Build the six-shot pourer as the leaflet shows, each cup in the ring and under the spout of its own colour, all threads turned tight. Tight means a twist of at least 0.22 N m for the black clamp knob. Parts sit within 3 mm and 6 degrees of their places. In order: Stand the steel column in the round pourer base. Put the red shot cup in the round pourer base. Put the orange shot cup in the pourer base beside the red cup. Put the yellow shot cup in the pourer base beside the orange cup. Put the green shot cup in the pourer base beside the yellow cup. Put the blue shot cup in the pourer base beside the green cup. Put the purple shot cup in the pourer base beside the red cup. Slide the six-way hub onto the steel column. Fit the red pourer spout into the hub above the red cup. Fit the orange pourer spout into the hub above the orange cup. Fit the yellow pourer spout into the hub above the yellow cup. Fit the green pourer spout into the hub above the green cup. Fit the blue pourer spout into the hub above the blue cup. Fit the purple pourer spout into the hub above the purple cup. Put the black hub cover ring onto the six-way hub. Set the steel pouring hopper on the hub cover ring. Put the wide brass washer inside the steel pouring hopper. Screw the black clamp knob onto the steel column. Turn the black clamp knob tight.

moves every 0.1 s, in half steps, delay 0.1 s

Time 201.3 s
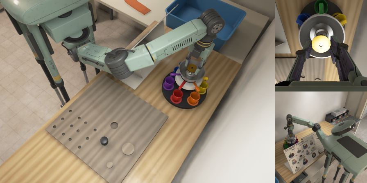C558 R570687401499600499581500441044e489660378

hold
hold
hold
R499502498
R499506498
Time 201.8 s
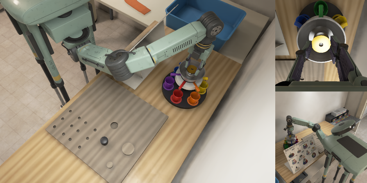C558 R570689401500600500580500441044e489660378

R499508498
R500508500
R500506500
R500506500
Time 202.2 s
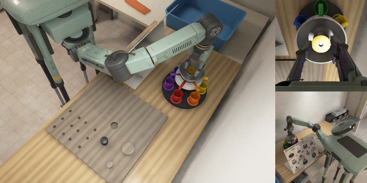C558 R570691401500600500580500441044e489661377

R500508500
R500510500
R500512500
R500512500
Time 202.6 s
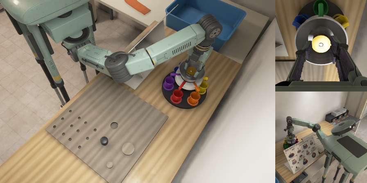C558 R570692401500600500580500441044e489662376

R500512500
R500510500
R500510500
hold
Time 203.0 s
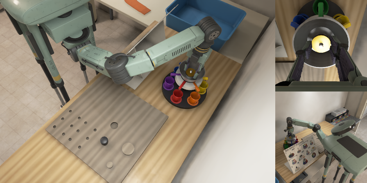C558 R570695401500600500580500441044e489663375

hold
hold
R498500501500500500510
R498500501500500500509
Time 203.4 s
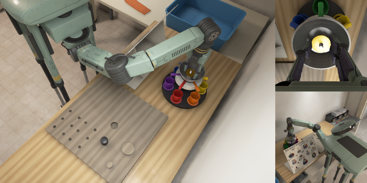C558 R570695401500600500580500441045e488663375

hold
hold
R502496499
R502482499
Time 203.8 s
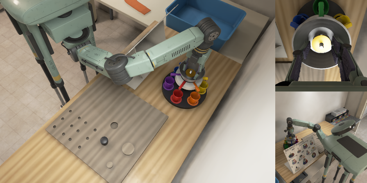C558 R570695401500600500580500441053e488663375

R497464499500498500500
R492436497500494500500
R483418490500488500500
R465414471500484500500
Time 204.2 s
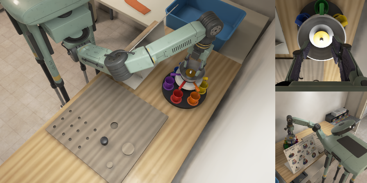C558 R568683400500600500583500444053e488658379

R443428454500480500500
R424458440500480500500
R415486433500478500500e418494445
R412512430501480502500e411506439
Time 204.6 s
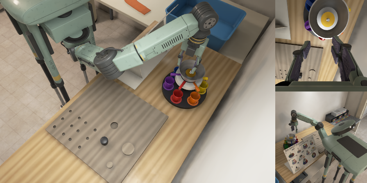C558 R554673389501600500590499457053e475654371

R412526430499480503500
R412538432501478502500
R412544432501478502500
R415544433501480502500e411534456
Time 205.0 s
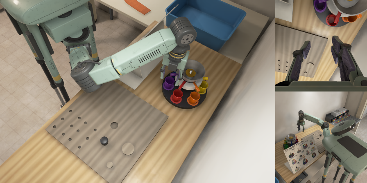C558 R534681373501600500596499473053e456659359

R415544433501480502500e404518470
R415544433501478502500e404520476
R415546433501478502500e400514486
R418544434501480502500e404518491
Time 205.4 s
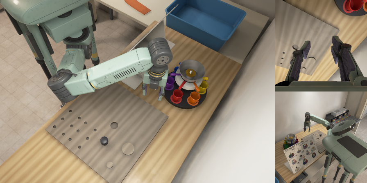C558 R518689361501600500599499486053e435664354

R416542435501480502500e408518496
R415542433501480502500e406516503
R415544433501480502500e412518507
R416542435500480500500e415512514
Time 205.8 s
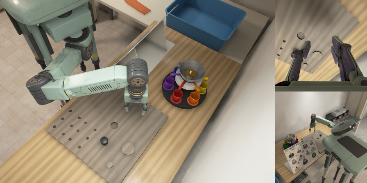C558 R498699345500600501600500503053e416668354

R416542435498480501500e419512517
R416540437498480501500e429522516
R418542436501480502500e433514520
R424540440501482502500e442506523
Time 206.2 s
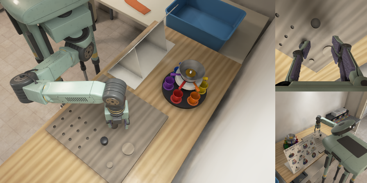C558 R483707333500600500599500515053e400671358

R437530450498486501500e455510518
R453524463498490501500
R471516475
R485508489500498500500
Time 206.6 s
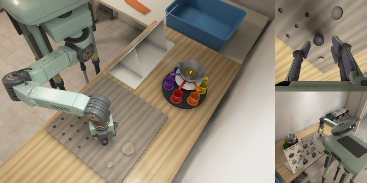C558 R472713325500600500597500523053e393674360

hold
hold
hold
R502512499
R502526499
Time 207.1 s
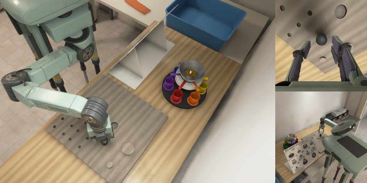C558 R472713325500600500597500523053e392675360

R502538499
R500542500
R500536500
R500524500500500500471
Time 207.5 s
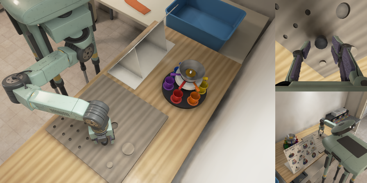C558 R472721325500600500597500523053e391679360

R500514500
R500508500
hold
hold
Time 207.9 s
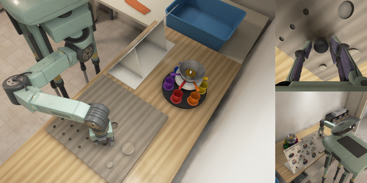C558 R472723325500600500597500523035e391680359

hold
hold
hold
hold
R500486500
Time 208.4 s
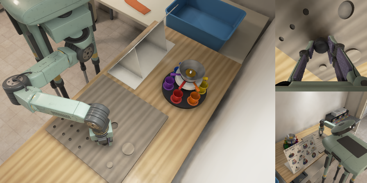C558 R472723325500600500597500523032e391680359

R500470500
R503444501500496500500
R506422504500492500500
R516406513500482500500
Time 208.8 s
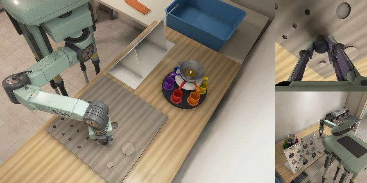C558 R472715325500600500597500525032e393675360

R529402523500476500500
R544406534501472502500
R556418542501472502500
R566434551500472500500
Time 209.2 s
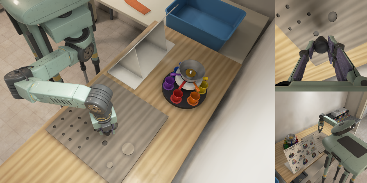C558 R479695330500600500591500541032e402666359

R575444558500470500500e563462496
R581456562500470500500
R585464567500470500500
R584476565500472500500
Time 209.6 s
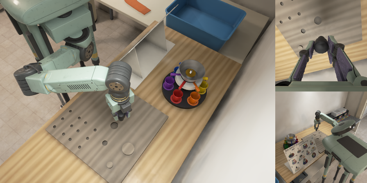C558 R497683344499600500579501562032e417659358

R585480567500472500500
R587484566499472498500
R588484568501472497500e579482505
R588484568502470499500e584484510
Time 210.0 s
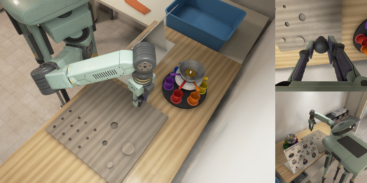C558 R513680356499600500566501575032e433655358

R588482568500470500500e588484516
R585484567499472498500e587488519
R588484568499472498500e590490524
R585484567499472498500e590492531
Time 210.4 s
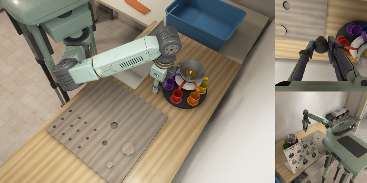C558 R531676371499600500549500587032e453652362

R588486568499470498500e593494538
R590488568499470498500e592496543
R587492566499472498500e590498548
R585498567501472497500
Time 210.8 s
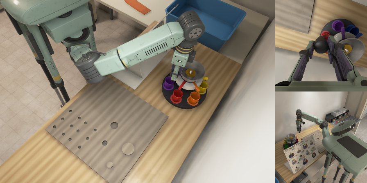C558 R550674385499600500529500596032e473651372

R585506567501472497500
R577522558499478498500
R564536548499484498500
R540538529499490498500
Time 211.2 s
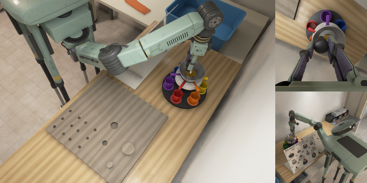C558 R567676398500600500512500599032e488654382

R517532510
R503518503
hold
hold
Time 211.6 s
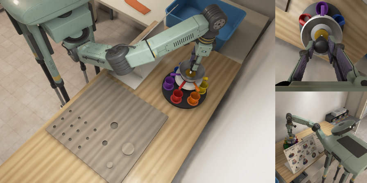C558 R570682401500600500509500600032e490656381

R499500498
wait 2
R500502500
R500508500
R500512500
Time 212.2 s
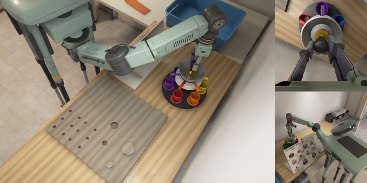C558 R570682401500600500509500600032e490657381

R499512498
R499510498
R500512500
R500514500
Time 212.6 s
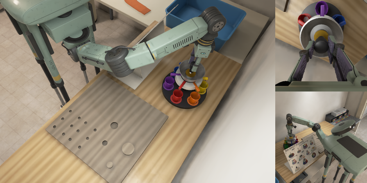C558 R570685401500600500509500600032e489658380

R500512500
R499508498
R500500500
R499500498
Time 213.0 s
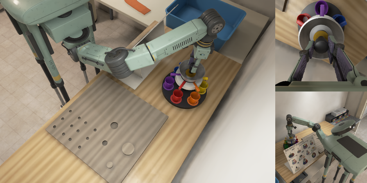C558 R570686401500600500509500600032e489658379

hold
hold
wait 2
R499500498500522500500
R499500498500548500500
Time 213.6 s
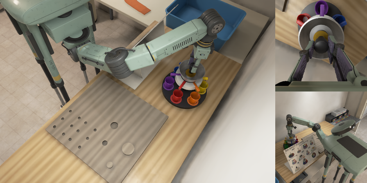C558 R570686401500600500514500599032e489658379

R499500498500578500500
R499500498500598500500
R499500498500610500500
R499500498500610500500
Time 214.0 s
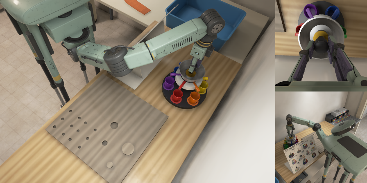C558 R570686401500600500578500563032e488655380

R499500498500608500500e497494503
R499500498500610500500
R499500498500610500500e498496501
R499500498500612500500e501502497
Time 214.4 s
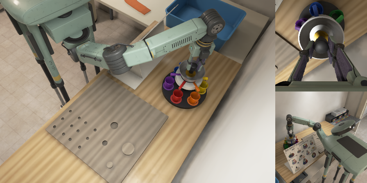C558 R570686401500600500599500488032e487654381

R499500498500610500500
R500500500498608501500e501500502
R500500500498610501500e502504499
R500500500500610500500
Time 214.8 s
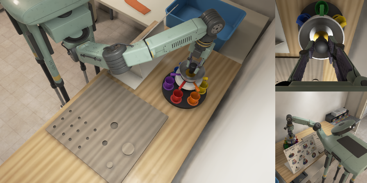C558 R570686401499600500562500422032e487654381

R500500500499612498500e499502498
R500500500499612498500
R502500499500612500500e501498502
R502500499500604500500e504504499
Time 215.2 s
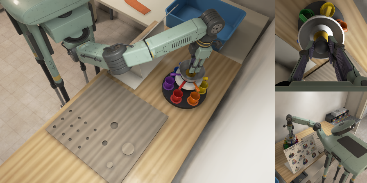C558 R570686401500600500488500401032e487654381

R502500499498582501500
R501500497500556500500
R501500497499540498500
R501500497497536499500
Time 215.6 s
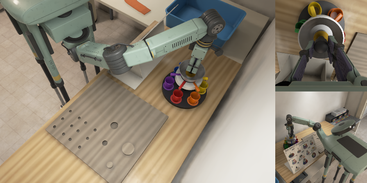C558 R570686401500600500450500413032e487654381

R501500497498536501500
R501500497498540501500e501502502
R501500497497564499500e505510496
R501500497497592499500
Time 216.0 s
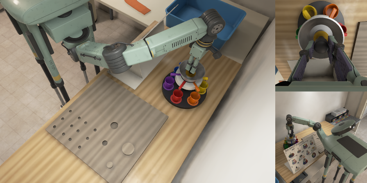C558 R570686401500600500426500433032e487654381

R501500497500608500500e501500502
R501500497500610500500e503502501
R501500497498610501500
R501500497498612501500e502502499
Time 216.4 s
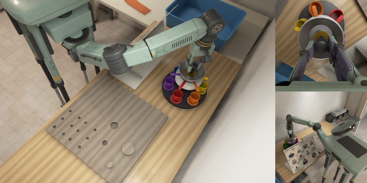C558 R570686401500600501400500503032e487654381

R501500497498612501500
R500500496500608500500
R500500496500586500500
R500500496498566501500
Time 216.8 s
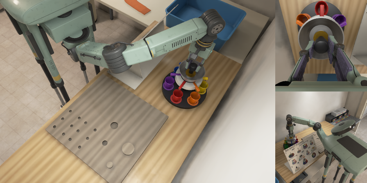C558 R570686401500600501428499569032e486652381

R501500497498536501500
R501500497500514500500e500502500
hold
hold
